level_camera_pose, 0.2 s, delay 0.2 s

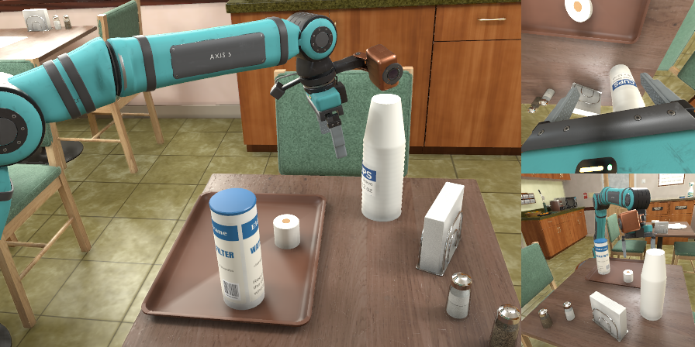R 114 475 983, 19 98 3, -15 0 99, 110. Camera 1438, -4 49 87, 100 8 0
R528619496519598503485500599110

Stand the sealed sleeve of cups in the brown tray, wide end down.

R546600504530595504486500599110
